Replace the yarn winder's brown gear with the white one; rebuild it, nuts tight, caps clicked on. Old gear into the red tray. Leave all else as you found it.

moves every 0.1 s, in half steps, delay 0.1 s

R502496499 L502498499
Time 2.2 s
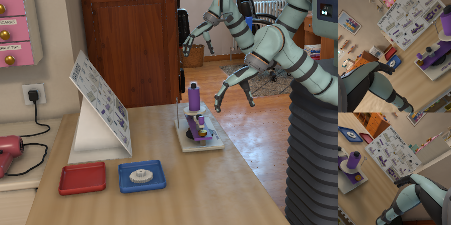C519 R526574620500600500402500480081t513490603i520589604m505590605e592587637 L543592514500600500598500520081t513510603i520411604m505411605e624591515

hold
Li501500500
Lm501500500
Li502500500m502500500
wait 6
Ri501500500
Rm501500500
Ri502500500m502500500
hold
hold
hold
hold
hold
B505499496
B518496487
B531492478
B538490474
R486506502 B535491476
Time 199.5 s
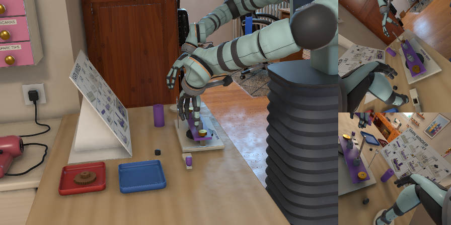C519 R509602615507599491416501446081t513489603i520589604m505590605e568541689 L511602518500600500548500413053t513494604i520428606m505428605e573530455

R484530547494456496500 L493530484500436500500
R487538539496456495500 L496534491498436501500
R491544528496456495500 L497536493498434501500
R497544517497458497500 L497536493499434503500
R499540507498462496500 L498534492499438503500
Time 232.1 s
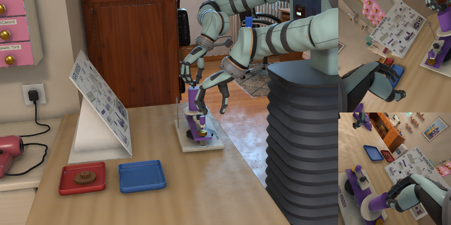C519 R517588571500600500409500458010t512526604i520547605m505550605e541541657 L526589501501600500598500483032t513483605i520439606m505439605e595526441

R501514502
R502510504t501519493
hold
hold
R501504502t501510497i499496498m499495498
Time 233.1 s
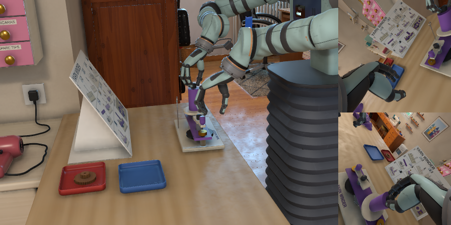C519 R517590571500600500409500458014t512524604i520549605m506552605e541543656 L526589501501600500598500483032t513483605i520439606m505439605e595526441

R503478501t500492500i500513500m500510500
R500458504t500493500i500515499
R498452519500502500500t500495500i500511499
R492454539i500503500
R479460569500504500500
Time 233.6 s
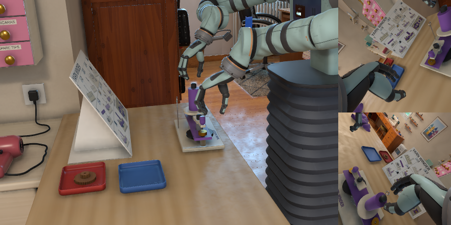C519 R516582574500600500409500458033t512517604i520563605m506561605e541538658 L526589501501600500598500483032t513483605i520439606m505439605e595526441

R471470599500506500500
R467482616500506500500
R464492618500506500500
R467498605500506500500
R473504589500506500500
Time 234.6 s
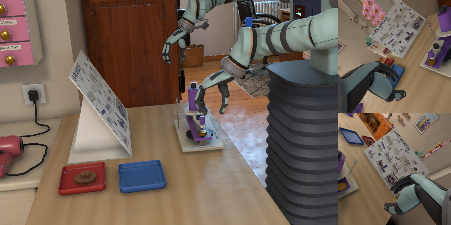C519 R503579615500600499406500466033t512517604i520562605m506562605e561525688 L526589501501600500598500483032t513483605i520439606m505439605e595526441

hold
hold
R503496501
hold
hold
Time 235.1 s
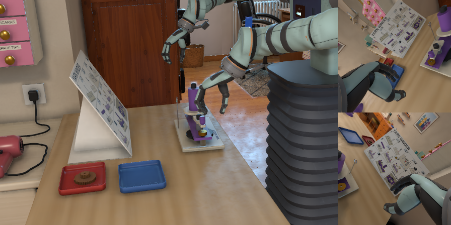C519 R503579615500600500406500466033t512517604i520562605m506562605e561525688 L526589501501600500598500483032t513483605i520439606m505439605e595526441

hold
hold
hold
hold
hold
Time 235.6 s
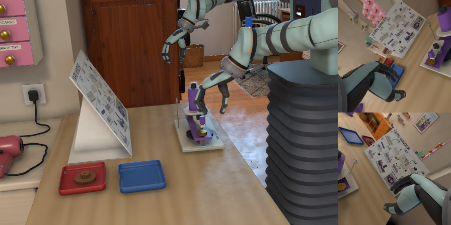C519 R503579615500600500406500466033t512517604i520562605m506562605e561525688 L526589501501600500598500483032t513483605i520439606m505439605e595526441

done
